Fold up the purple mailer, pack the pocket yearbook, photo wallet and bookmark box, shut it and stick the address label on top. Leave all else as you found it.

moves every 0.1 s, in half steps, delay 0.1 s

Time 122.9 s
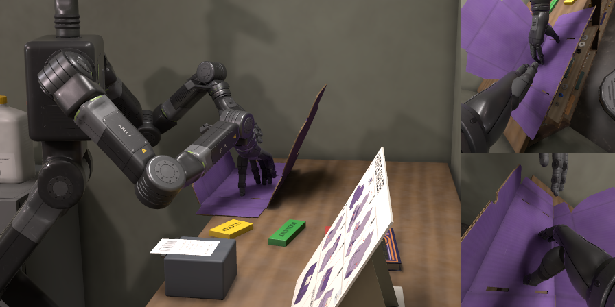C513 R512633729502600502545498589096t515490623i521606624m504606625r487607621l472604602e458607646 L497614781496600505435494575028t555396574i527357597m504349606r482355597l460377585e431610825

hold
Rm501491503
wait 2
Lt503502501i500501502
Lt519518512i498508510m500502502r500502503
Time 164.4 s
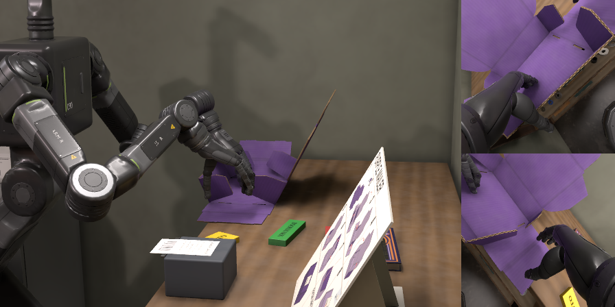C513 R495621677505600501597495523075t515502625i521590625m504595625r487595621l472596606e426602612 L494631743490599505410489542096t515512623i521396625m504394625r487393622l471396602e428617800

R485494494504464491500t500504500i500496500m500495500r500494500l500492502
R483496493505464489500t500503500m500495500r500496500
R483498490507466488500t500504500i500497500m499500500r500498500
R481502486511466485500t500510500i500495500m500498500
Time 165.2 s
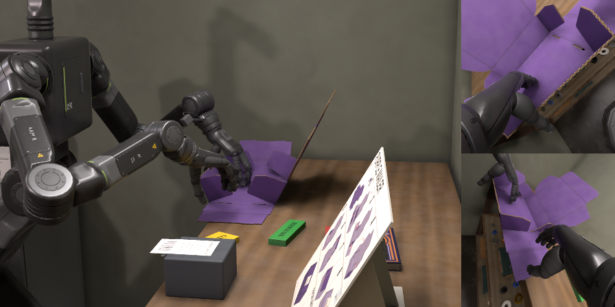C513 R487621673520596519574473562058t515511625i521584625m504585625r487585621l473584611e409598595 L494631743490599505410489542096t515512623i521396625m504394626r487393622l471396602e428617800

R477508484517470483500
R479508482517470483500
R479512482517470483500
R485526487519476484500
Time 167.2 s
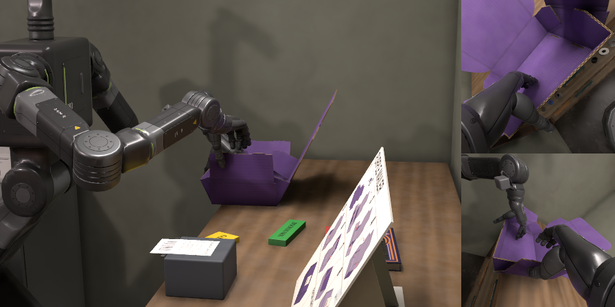C513 R498602699516594532542465584062t515508624i521584625m504584625r487585621l473584611e432583601 L494631743490599505410489542096t515512623i521396625m504392625r487393622l471396602e428617800

R541498587469506515500t499504500e585452601 Lm501503501
R526500556481506509500t500504500e551468567
hold
Lm500503501
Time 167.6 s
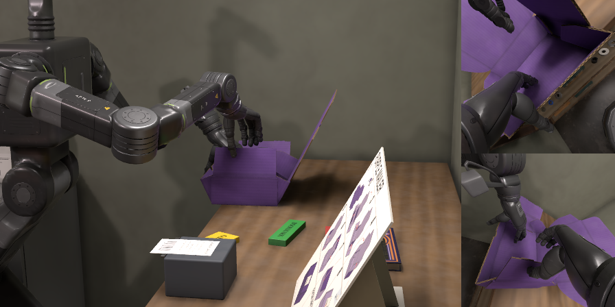C513 R505602713508599515548483586061t514509624i521584625m504584625r487585621l473584611e449574619 L494631743490599505410489542096t515512623i521396625m505393625r487393622l471396602e428617800

hold
Lm500504501
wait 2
R500498497
R492486474504496498500 Lm500505502
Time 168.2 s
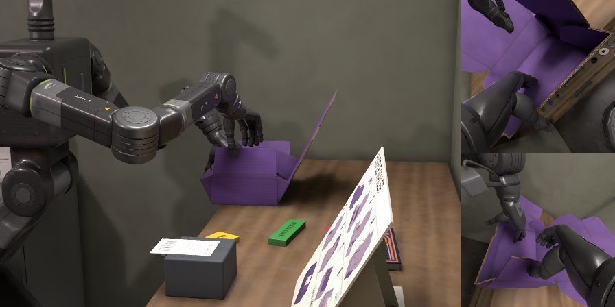C513 R505602712509598515548483586060t515510624i521584625m504584625r487585621l473584611e449574619 L494631743490599505410489542096t515512623i521396625m504392625r487393622l471396602e428617800

R483474445508494496500t501503500
R472470420512494494500
R463476411514494495500
R457480409514492495500t501501500 Lm500505502
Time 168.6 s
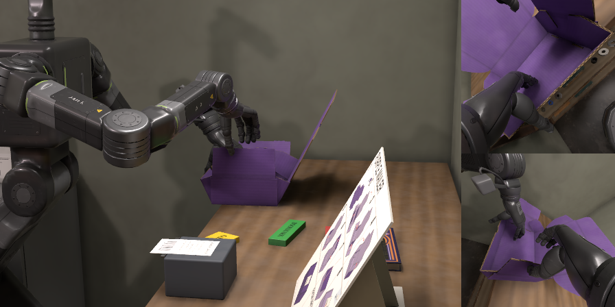C513 R502598704511597520545477587058t515511624i521584625m504584625r487585621l473584611e444575611 L494631743490599505410489542096t515512623i521396625m504393625r487393622l471396602e428617800

R457486409514492495500t501500500
R463506401515494493500t500498500
R472532393516496495500
R476548386518496493500e396524439 Lm500506501
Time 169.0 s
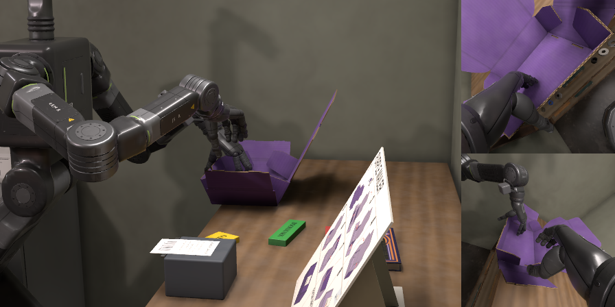C513 R494596686514594530539467586058t516512624i521584625m504584625r487585621l473584611e429577595 L494631743490599505410489542096t515512623i521396625m504393625r487393622l471396602e428617800

R478552385518496493500e396520449
R476552386518496493500e402518461
R477554396518496493500
R486558438t500499500 Lm500506502
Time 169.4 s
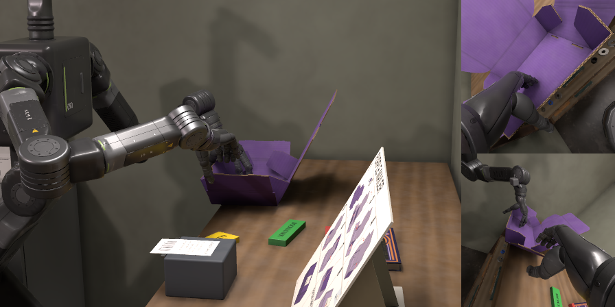C513 R489605664518589541535455582059t515510624i521584625m504584625r487585621l473584611e408582585 L494631743490599505410489542096t515512623i521396625m504393625r487393622l471396602e428617800

R498562486504498498500
R506564519 Lm501507502
R507558528 L496508505502502507500
R511524543497496500500 L503508510502514507500
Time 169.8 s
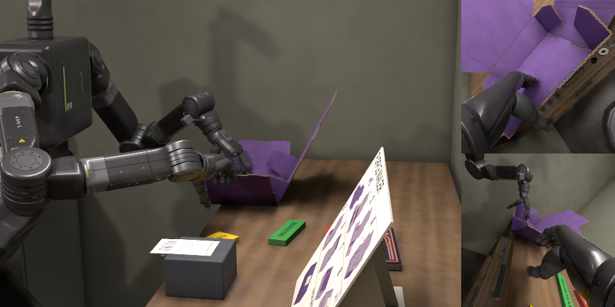C513 R488617657520586546533450580060t515509624i521584625m504584625r487585621l473584611e402588585 L494631743490599505410489542096t515512623i521396625m503393625r487393622l471396602e428617800

R516486559496494502500 L509508514502526507500
R522462568494492501500e559490518 L513510519501534506500m501507502
R523460571493490502500e564486522 L515510521501536506500
R524456569490488503500e570480526 L513510519501536506500
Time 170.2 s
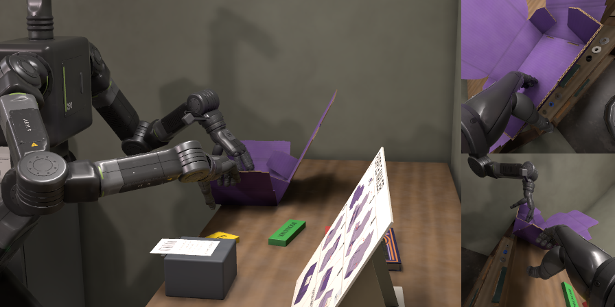C513 R490618667517588545531452582060t515509624i521584625m504584625r487585621l473584611e409590589 L496631744491599507417488554096t515512623i521396625m504396626r487393622l471396602e429614802

R525456570486486505500 L511510518504536505500m500502501
R525460568484488505500 L511510518502536504500m500500501
R522466568484490505500 L511510518502536504500
R521472567483492503500 L513510519502536504500m500498500
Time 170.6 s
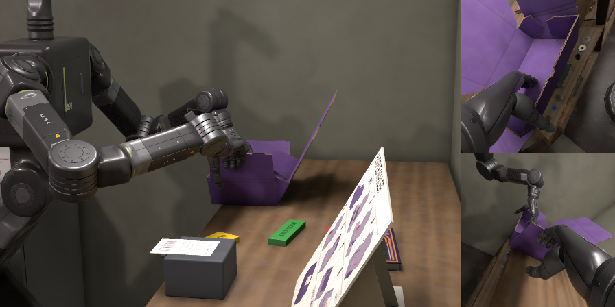C513 R495610680511591539525460588060t515509624i521584625m504584625r487585621l473584611e424585595 L498631747493599509432488573096t516513623i521396625m505398626r487393622l471396602e432611806

R520480564485492504500m500501500 L513510517502534504500t498499500m499497500
R517492555 L509510511502522504500m498497500
R513504544494498501500m500502500 Lm498496500
R509512536496500499500 Lm499496500
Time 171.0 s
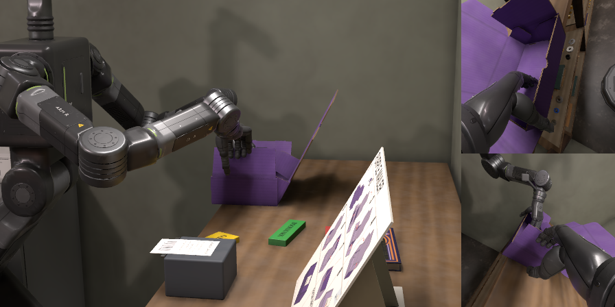C513 R498606692506595530521469593059t515509624i521584625m504583625r487585621l473584611e436581604 L501631750495599510449488585096t516512623i521396625m504397626r487393622l471396602e434608807

R507512535493500500500 Lm499495500
R507516535488500503500
R508518533482500504500e534478532 Lm500494500
R508520530475500504500i500504500 Lm500493500
